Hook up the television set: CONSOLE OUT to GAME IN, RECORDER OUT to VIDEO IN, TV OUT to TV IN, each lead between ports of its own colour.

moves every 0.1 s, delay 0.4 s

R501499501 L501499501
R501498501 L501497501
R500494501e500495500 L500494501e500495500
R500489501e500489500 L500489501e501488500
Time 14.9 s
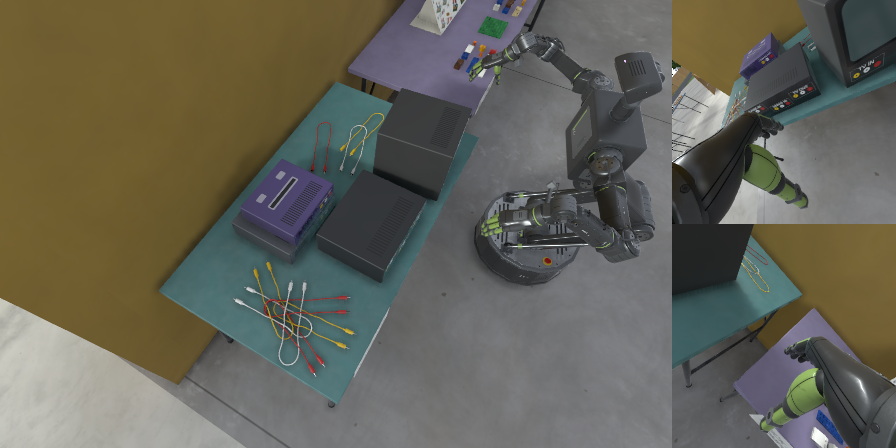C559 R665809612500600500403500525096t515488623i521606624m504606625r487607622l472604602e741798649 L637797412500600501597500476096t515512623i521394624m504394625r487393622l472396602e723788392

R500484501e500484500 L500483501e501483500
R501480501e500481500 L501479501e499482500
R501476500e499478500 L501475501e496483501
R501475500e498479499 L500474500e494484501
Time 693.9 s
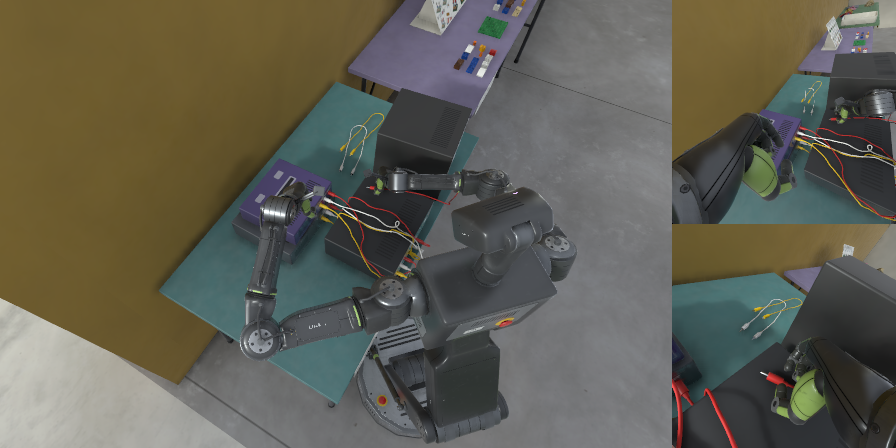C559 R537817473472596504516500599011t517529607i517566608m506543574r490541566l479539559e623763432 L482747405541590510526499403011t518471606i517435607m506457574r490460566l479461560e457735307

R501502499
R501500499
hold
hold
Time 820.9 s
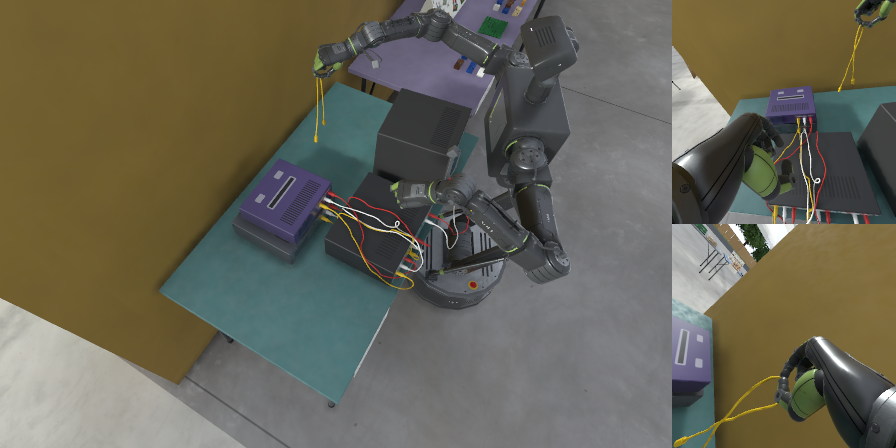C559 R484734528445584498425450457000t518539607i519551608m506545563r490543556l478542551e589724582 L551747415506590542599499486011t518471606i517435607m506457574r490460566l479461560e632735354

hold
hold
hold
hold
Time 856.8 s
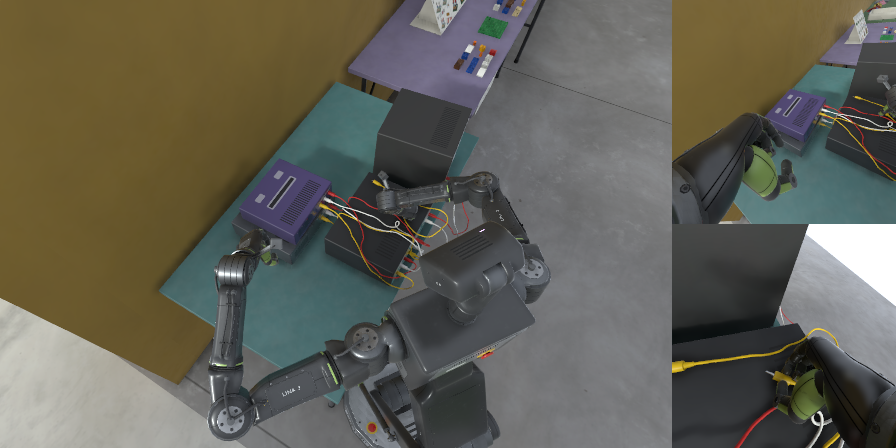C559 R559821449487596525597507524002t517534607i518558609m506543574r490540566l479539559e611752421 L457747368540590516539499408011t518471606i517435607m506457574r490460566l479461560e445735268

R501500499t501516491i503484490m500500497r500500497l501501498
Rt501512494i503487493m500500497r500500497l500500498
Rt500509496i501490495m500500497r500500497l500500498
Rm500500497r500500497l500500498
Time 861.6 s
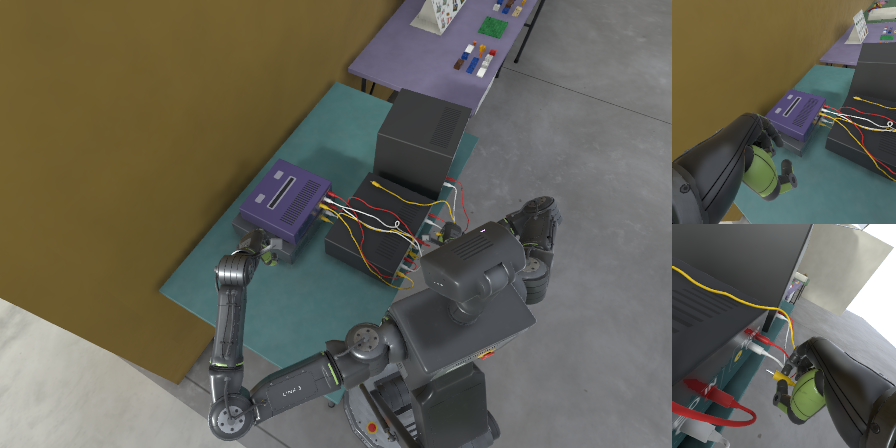C559 R599838431489593534547474585001t518535607i519556609m507546563r490543555l478542551e657765408 L457747368539590516539499408011t518471606i517435607m506457574r490460566l479461560e445735268

R487499508
R489499506
R495499503500499500500
hold
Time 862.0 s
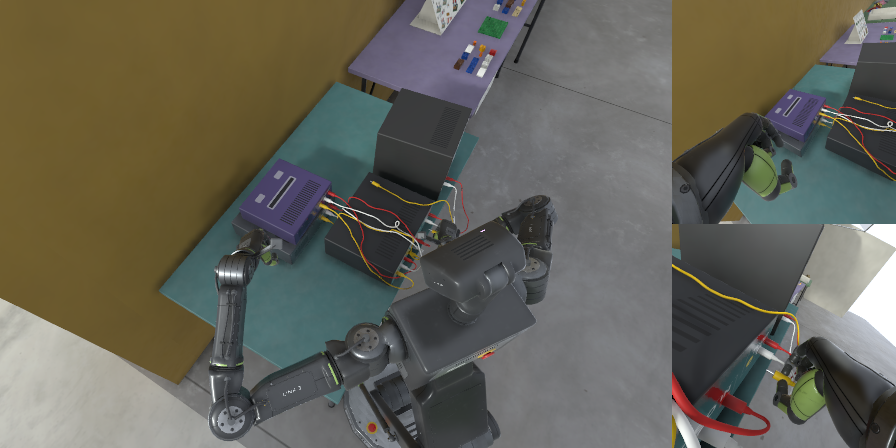C559 R593837435489593534545474586001t518535607i519556609m507546563r490543555l478542551e653766410 L457747368539590516539499408011t518471606i517435607m506457574r490460566l479461560e445735268

hold
R501499499
hold
R500499500
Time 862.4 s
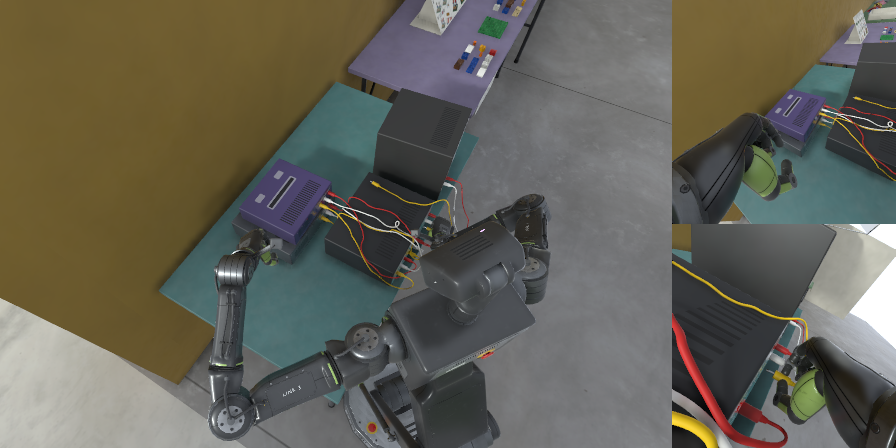C559 R590837437489594534544474586001t518535607i519556609m507546563r490543555l478542551e651766411 L456747368540590516539499408011t518471606i517435607m506457574r490460566l479461560e445735268

R497499501500501499500
R495499503
R495499503500501499500 L501499499
R496499503500501500500
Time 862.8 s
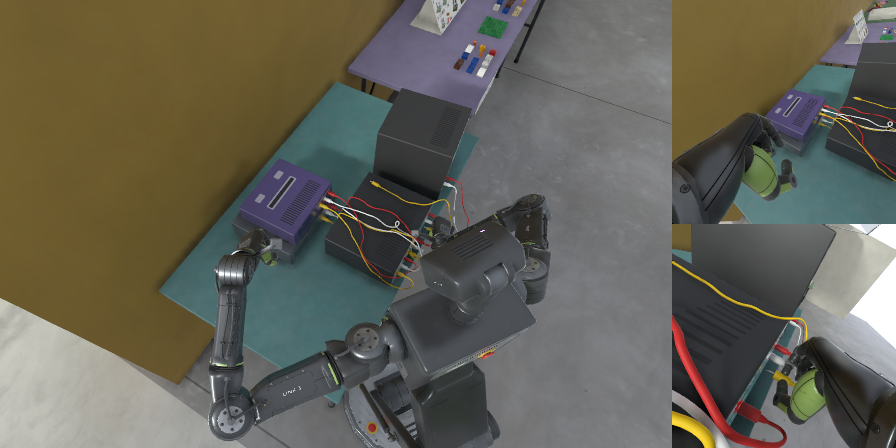C559 R590837437489594534544474586001t518535607i519556609m507546563r490543555l478542551e651766411 L457747368539590516539499408011t518471606i517435607m506457574r490460566l479461560e445735268

R496499503500502501500t502518489i504483488
R496499503500502501500t502519488i504482487
hold
hold
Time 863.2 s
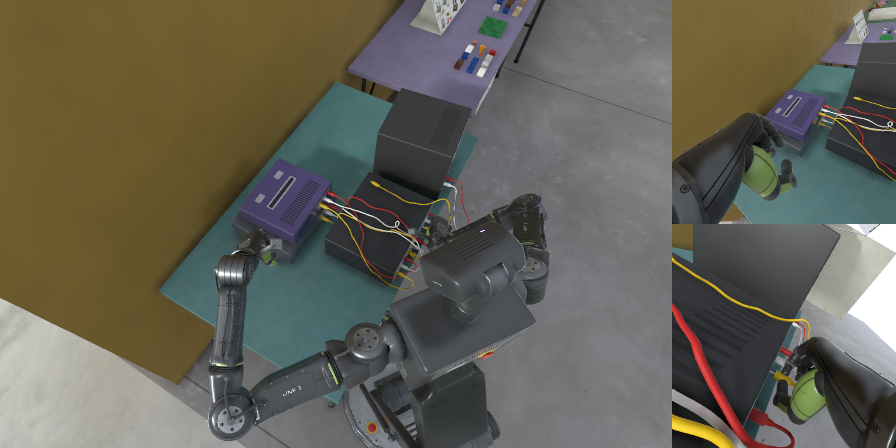C559 R588837438491594534545474585001t518535607i519556609m507546563r490543555l478542551e648767412 L457747368539590516539499408011t518471606i517435607m506457574r490460566l479461560e445735268

Rt503519488
hold
R499499502e496498502
R497499503501503501500e493500503
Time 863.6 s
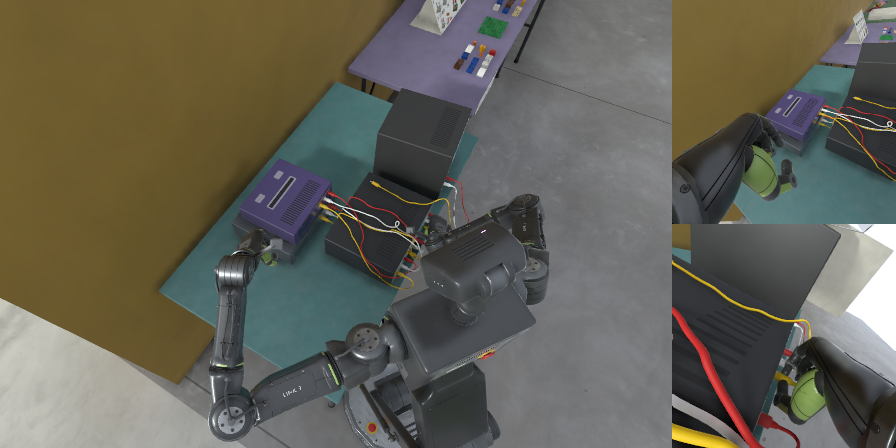C559 R587837438491594534547474585001t517535607i518556609m507546563r490543555l478542551e647767412 L457747368539590516539499408011t518471606i517435608m506457574r490460566l479461560e445735268

R495499503501506502500e490504502
R494499504501507502500
R493499505501508502500
R492499505501508502500
R491499506501507502500
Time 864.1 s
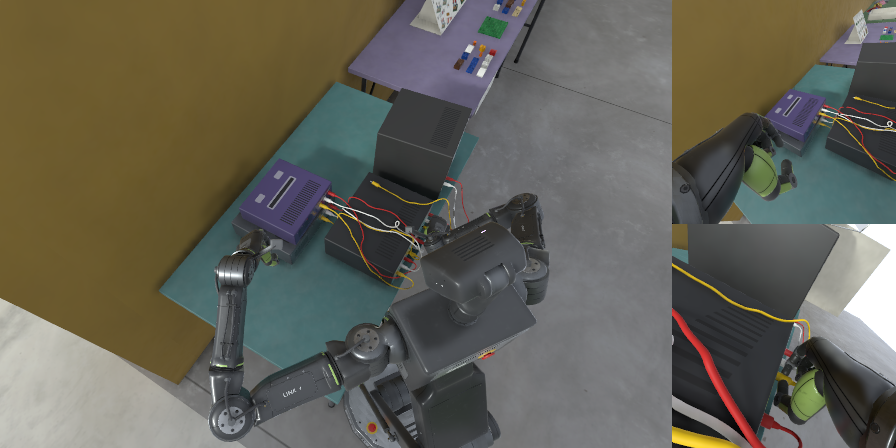C559 R587837438492593534549474583001t517535607i518556609m507546563r490543555l478542551e646767412 L457747368539590516539500408011t518471606i517435607m506457574r490460566l479461560e445736268

R491499506501505502500
R492499506501505502500
R493499505
hold
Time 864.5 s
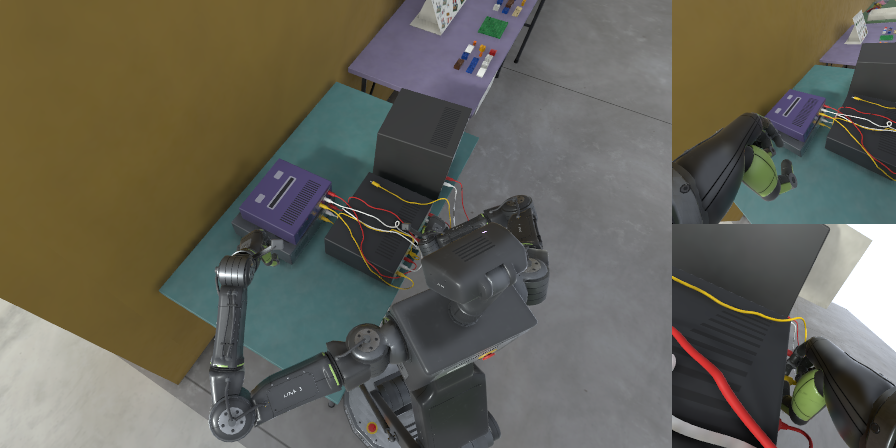C559 R586838439494593536559474577001t515535606i518556609m507546563r490543555l478542551e642770413 L457747368539591516539500408011t518471606i517435607m506457574r490460566l479461560e445735268

hold
hold
R498499502t503510495i502490494
R501499500t501500500i500499500
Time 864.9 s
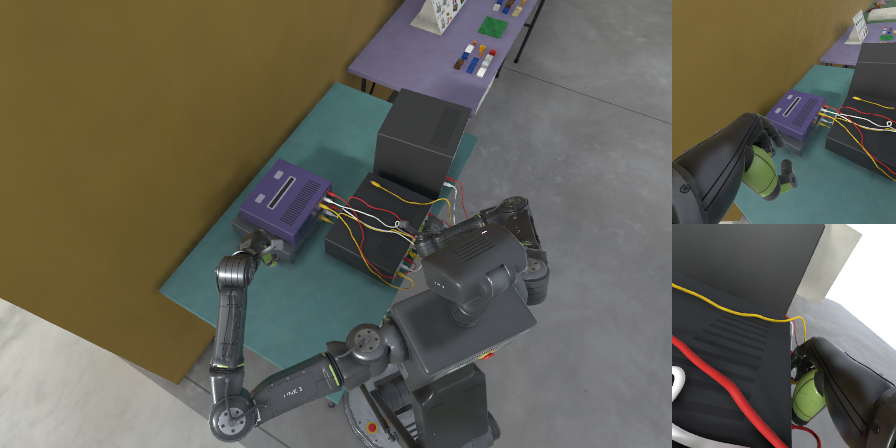C559 R585838439495593537563474573001t514535606i518556609m507546563r490543555l478542551e639771413 L457747368539591516539500408011t518471606i517435607m506457574r490460566l479461560e445735268

R502499499t500498500i500502500
Rt500495501i500504500
Rt501493499i499510499m500499503r500499502l500499501
Rt502493500m500499506r500498506l501497503
R503495497t503498500i499505499m500500506r500498504l500499504
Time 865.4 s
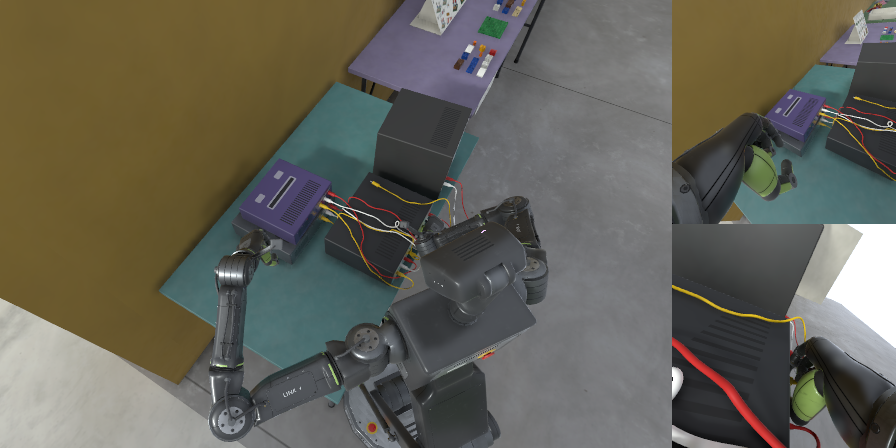C559 R585837439494592538563475573002t514534606i518557609m507546563r490543555l478542551e640771413 L456747368539590516539499408011t518471606i517435607m506457574r490460566l479461560e445735268

R504490494i500500499m500500506r500499506l500499503
R505484492m500499505r500499505l500499505e504492502
R506478490t501501500i500499500m500499504r500499505e506489503
R509471489500500501500r500500502l501500504e511488501
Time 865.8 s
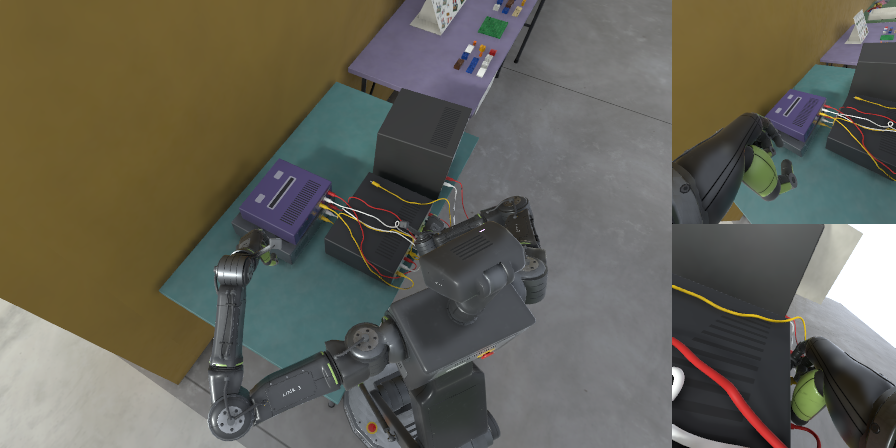C559 R585837439494593537563475573014t516527606i517567608m507545568r490541560l478540553e641771413 L456748368540590516539499408011t518471606i517435607m506457574r490460566l479461560e445735268

R511466489498500501500r500500501e516485500
R512459495496499502500r500500501e522477500
R510457504494499504500e524471499
R496470520493498505500
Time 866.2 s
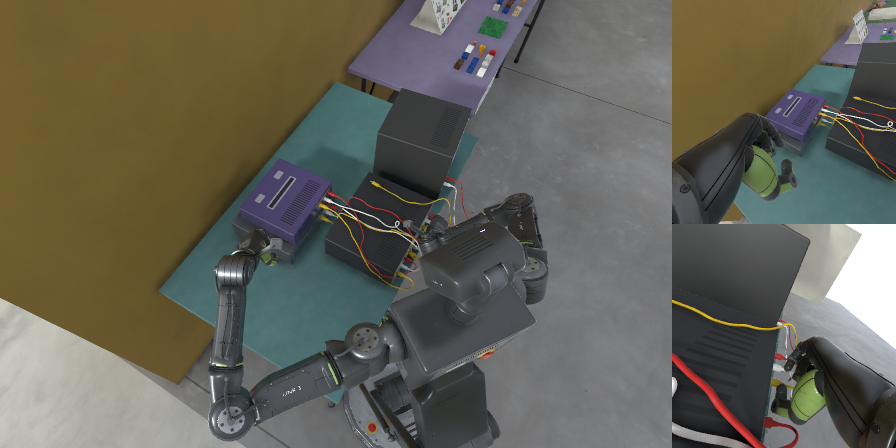C559 R587828434493592537563475573011t517528606i517566608m507544573r490540565l478539559e644767413 L456748368540590516539499408011t518471606i517435607m506457574r490460566l479461560e445736268

R480484534492498506500
R470493537493499505500
R464495534495499503500
R461495531497499503500e467498512
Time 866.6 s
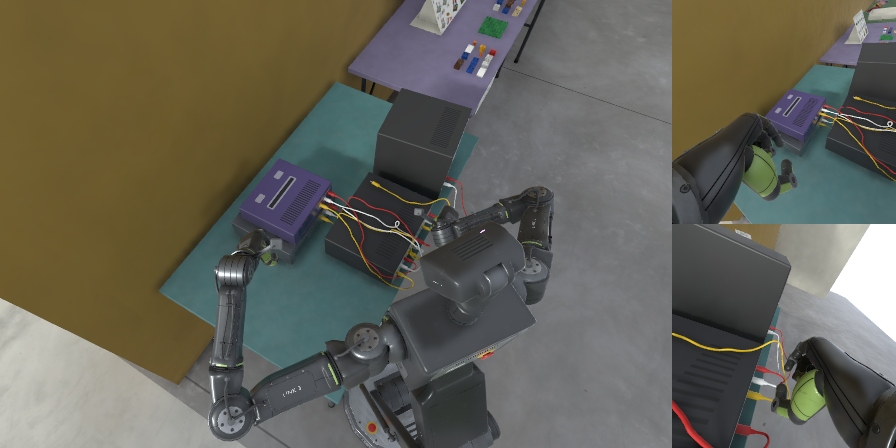C559 R590812435489594531563483575011t517529606i517565608m507544574r490540566l479539560e652759413 L457747368540590516539499408011t518471606i517435608m506457574r490460566l479461560e445736268

R460495528498499502500e464496512
R460494527499499501500e461498510
R459495526499499501500e458498508
R460496525
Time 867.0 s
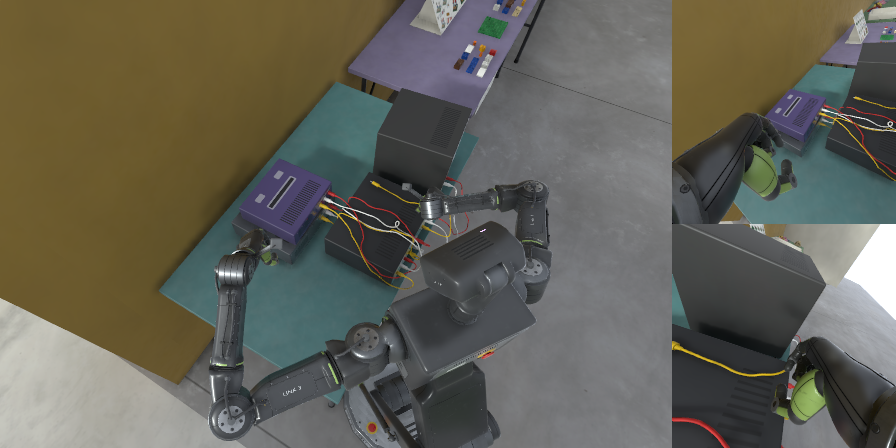C559 R574809452481596521562495578011t517529606i517565608m507544574r490540566l479539560e642755417 L456748369539590516539499408011t518471606i517435608m506457574r490460566l479461560e445735268

R463499523500500501500
R467503520500500501500
R473508517500500501500
R482514511500500501500
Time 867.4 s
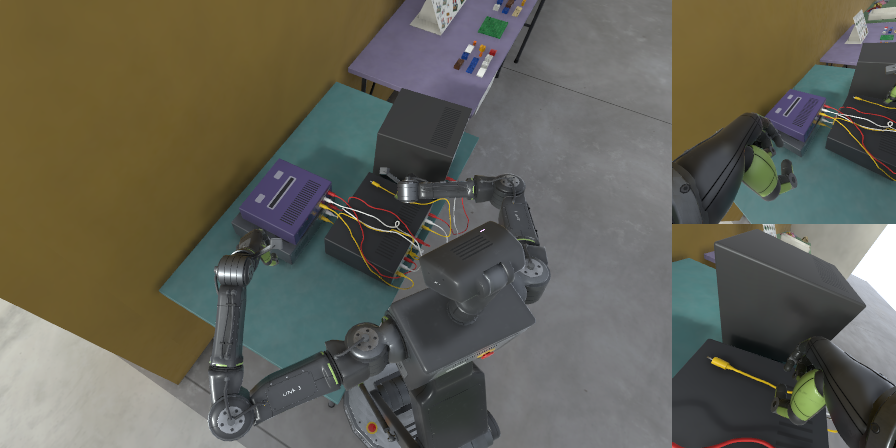C559 R555808464480596518561498579011t517529606i517565608m507544574r490540566l479539560e624754421 L456747368539590516539499408011t518471606i517435608m506457574r490460566l479461560e445735268

R490516506
R497511503
hold
hold
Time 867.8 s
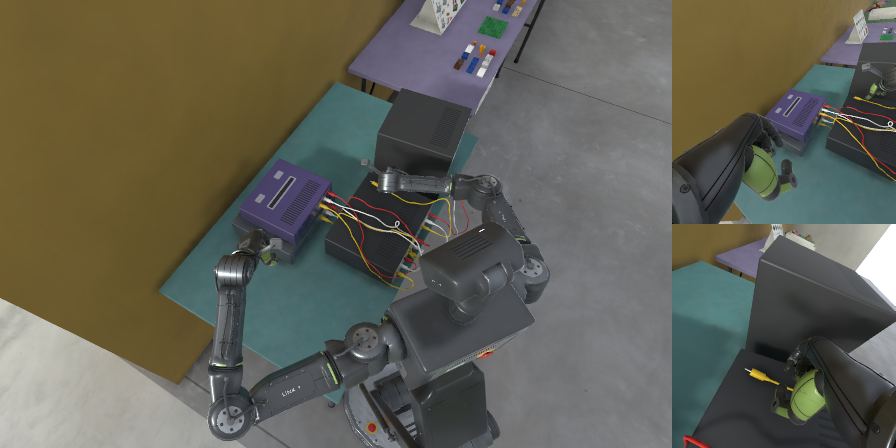C559 R543811472479596517561500579011t517529606i517565608m507544574r490540566l479539560e611756421 L456748368540590516539499408011t518471606i517435607m506457574r490460566l479461560e445735268

hold
hold
R497502506500499501500
R493505512
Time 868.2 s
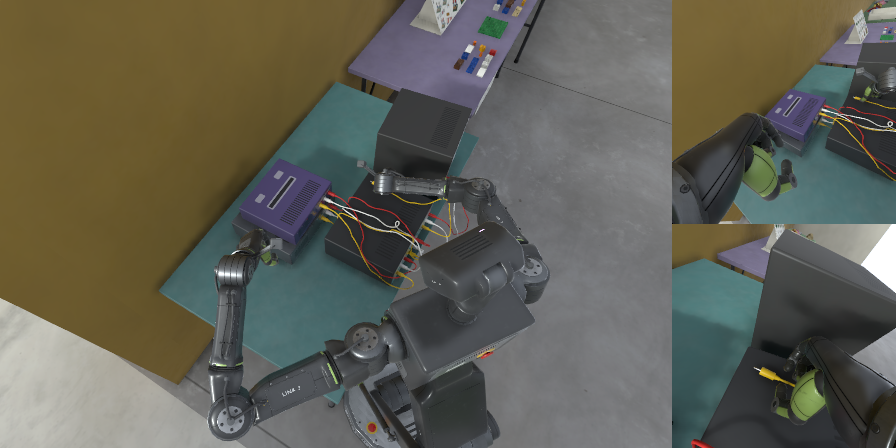C559 R542814472479596517561499579011t517529606i517565608m507544574r490540566l479539560e609758420 L457747368539590516539499408011t518471606i517435607m506457574r490460566l479461560e445735268

R493508511e484500498
R496510506
R499510503500500500500
R501509500
R502506499
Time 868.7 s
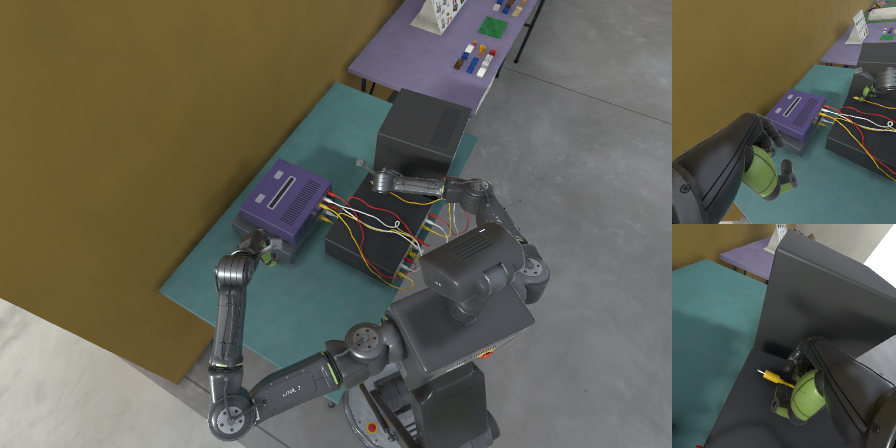C559 R540816476478596517561500579011t517529606i517565608m507544574r490540566l479539560e605758419 L456747368539590516539499408011t518471606i517435607m506457574r490460566l479461560e445735268

R501505499
hold
hold
hold
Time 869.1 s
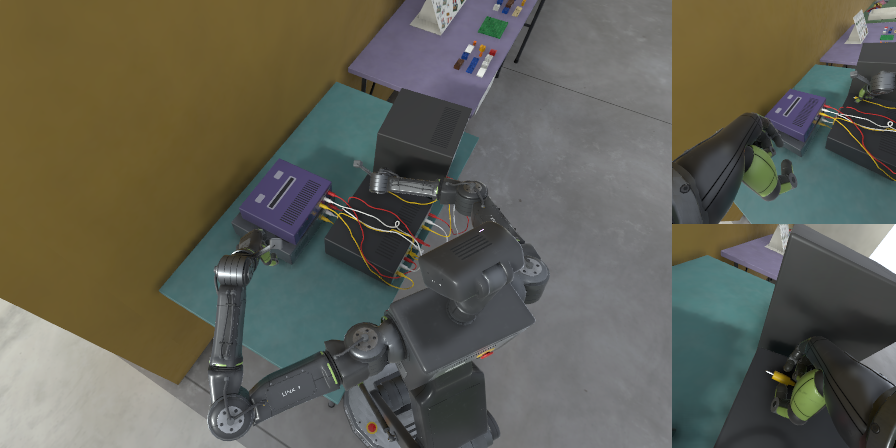C559 R539821477478596516561500579011t517529606i517565608m507544574r490540566l479539560e603760419 L456747368540590516539499408011t518471606i517435607m506457574r490460566l479461560e445736268

Rt500505500i501495500
hold
Ri501495500
Ri500495500
Rt500501500i500495500
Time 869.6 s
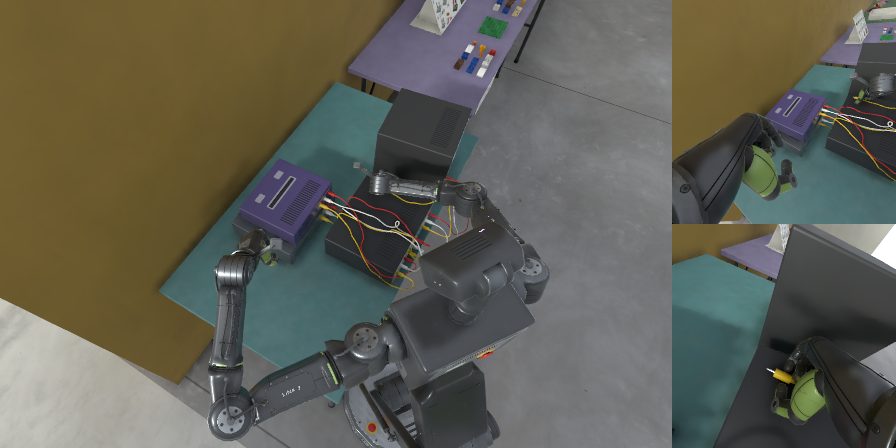C559 R539822477478596517561500579011t517529606i517565608m507544574r490540566l479539560e603761418 L456747368540590516539499408011t518471606i517435607m506457574r490460566l479461560e445736268

Ri500500499
Rt500504497i501494496m500500499r500500499l500500499
Rt501511493i502488492m500500497r500500497l500500497
Rt502516490i503484490
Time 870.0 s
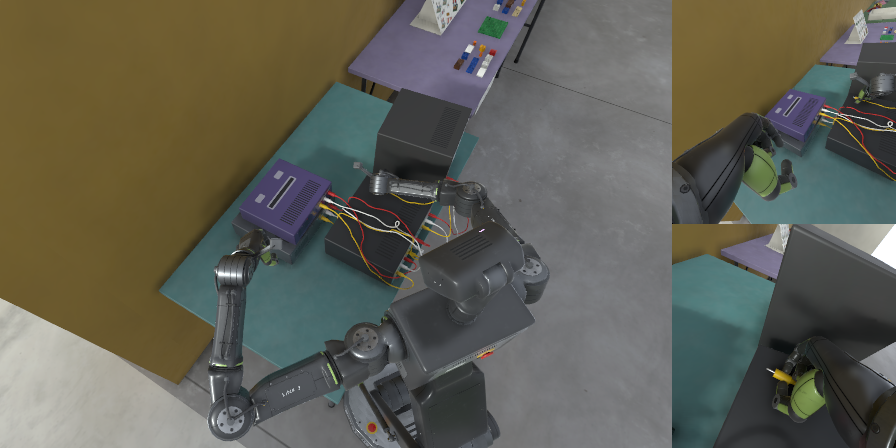C559 R539822477478596517561500579003t518533606i518559608m507544574r490540566l479539560e603761418 L456747368540590516539499408011t518471606i517435607m506457574r490460566l479461560e445736268

Rt502515492i503486492m500500497r500500497l501500497
Rt502516492i503484492m500500497r500500497l501501498
Ri503484491m500500497r500500497l501501498
R501500500m500500497r500500497l500500498
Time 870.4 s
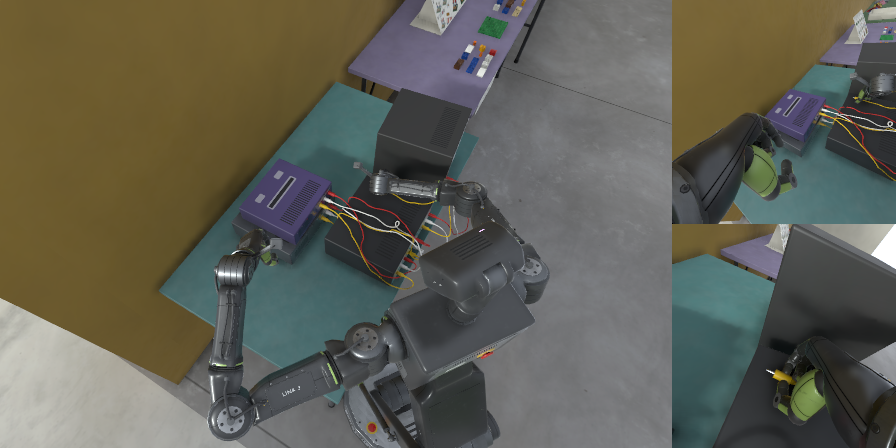C559 R539822477478596517561500579001t517534605i519557607m507544572r490540565l479539558e603761418 L456747368540590516539499408011t518471606i517435607m506457574r490460566l479461560e445736268

Rm500500497r500500497l500500498
R501500499
Rm500500497r500501498l500501498
hold
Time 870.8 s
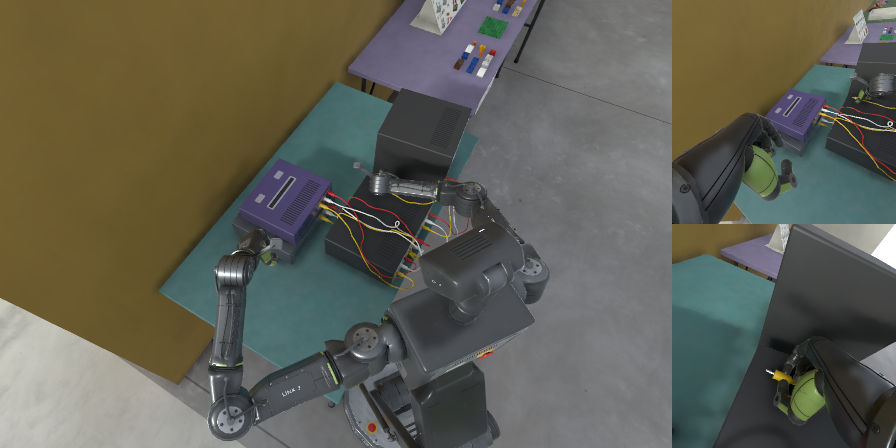C559 R539822477478596517561500579000t517535605i519556607m507544568r490540561l479540555e603761418 L456747368540590516539499408011t518471606i517435607m506457574r490460566l479461560e445736268

R501501499
R501500499m500501499r499501499l500501499
R501497499
R501493500
R501489500r500501499
